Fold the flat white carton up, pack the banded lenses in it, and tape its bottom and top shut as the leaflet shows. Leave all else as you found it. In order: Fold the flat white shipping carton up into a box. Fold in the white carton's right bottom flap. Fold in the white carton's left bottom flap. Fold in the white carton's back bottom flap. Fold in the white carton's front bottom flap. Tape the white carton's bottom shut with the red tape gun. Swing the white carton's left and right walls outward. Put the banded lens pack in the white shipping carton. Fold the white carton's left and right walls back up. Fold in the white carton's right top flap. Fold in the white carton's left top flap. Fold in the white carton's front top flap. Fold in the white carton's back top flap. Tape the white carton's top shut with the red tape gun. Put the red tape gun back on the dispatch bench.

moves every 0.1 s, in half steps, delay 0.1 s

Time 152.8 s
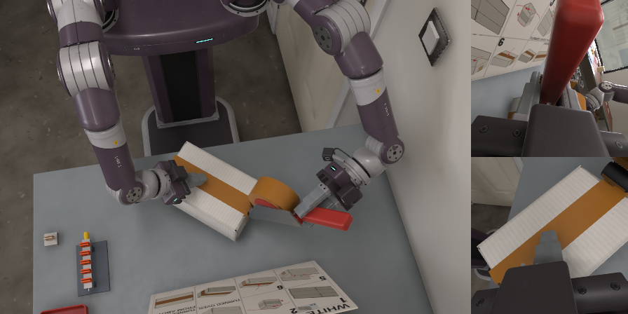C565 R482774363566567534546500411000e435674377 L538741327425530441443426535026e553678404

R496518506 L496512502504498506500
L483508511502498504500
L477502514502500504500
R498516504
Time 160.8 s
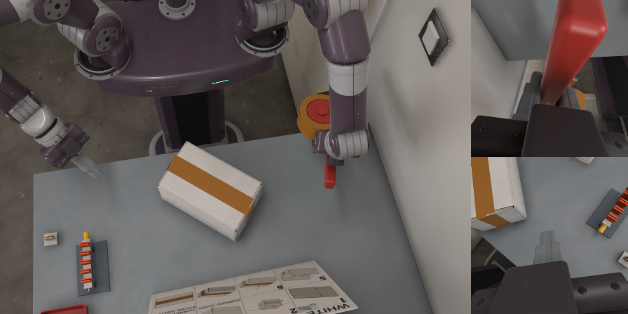C565 R422757355553576464444500417000e390643379 L559751372505592539401500513026e541640388

B561509500
B557509500
B551508500
B541507500
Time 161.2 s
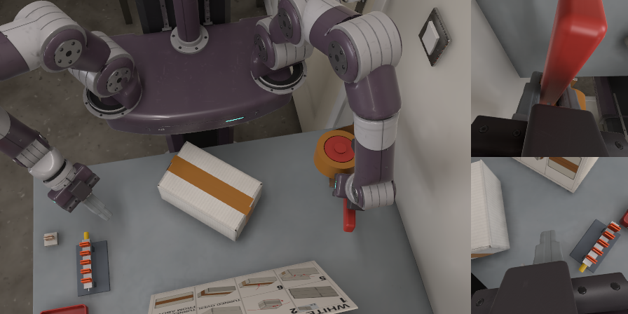C565 R431757331553577464444500417000e398643355 L567751348505592539401499513026e549640364

B531505500
L499494508 B519503500
hold
hold
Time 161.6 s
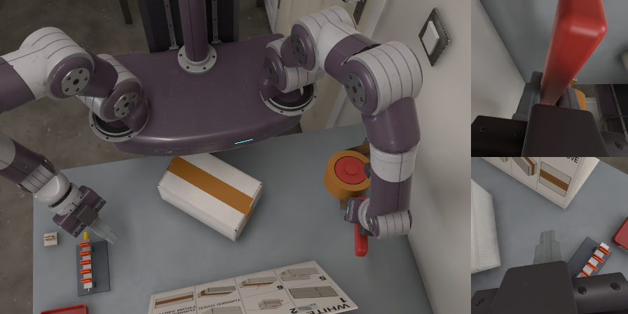C565 R435757320553577464444500417000e403643342 L572751337505592539401499513026e554639351

Re510500503 L500498504e500514504 B500500500
L512516495502492500500e512526493
L527538486502484500500e529538478
L545558481502474500500
